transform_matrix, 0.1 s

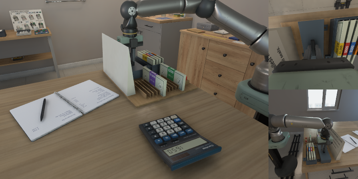R 585 -350 62, 0 0 -100, -100 -3 0, 13. Base. Camera 913 376 350, -37 -79 -49, -90 44 -1
matrix: 0.029 -1.000 0.003 0.585 -1.000 -0.029 -0.002 -0.350 0.002 -0.003 -1.000 0.062; gripper: 0.013
base: 0.000 0.000 0.000

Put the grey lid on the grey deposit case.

matrix: 0.029 -1.000 0.006 0.586 -1.000 -0.029 -0.002 -0.350 0.003 -0.006 -1.000 0.095; gripper: 0.000
